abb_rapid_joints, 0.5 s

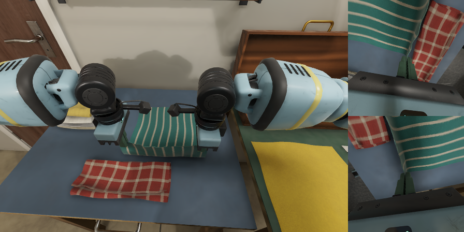R joints 123 25 -92 108 88 -88 -7, 464 -65 861, 4 0 -100, 100 0 4, 2. L joints 124 43 -93 116 89 -87 -16, 467 171 862, 4 0 -100, -100 -1 -4, 2. Torso joints 340. Base. Head 3 46. Camera 217 4 1242, 70 4 -72, 5 -100 0
T_ROB_R: MoveAbsJ [122.8,25.0,-91.7,108.1,88.5,-88.5,-6.8], vmax, fine, tool0;
T_ROB_R: g_MoveTo 2.0;
T_ROB_L: MoveAbsJ [124.0,42.7,-92.9,115.7,88.7,-87.4,-16.3], vmax, fine, tool0;
T_ROB_L: g_MoveTo 2.0;
Set_torso [339.6];
Set_base [0.0,0.0,0.0];
Set_head [3.0,45.7];

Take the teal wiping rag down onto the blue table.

T_ROB_R: MoveAbsJ [121.0,21.7,-90.4,91.7,94.3,-91.5,-20.0], vmax, fine, tool0;
T_ROB_R: g_MoveTo 0.0;
T_ROB_L: MoveAbsJ [122.3,36.5,-91.9,98.6,94.8,-90.7,-27.3], vmax, fine, tool0;
T_ROB_L: g_MoveTo 2.3;
Set_base [-0.2,0.2,0.0];
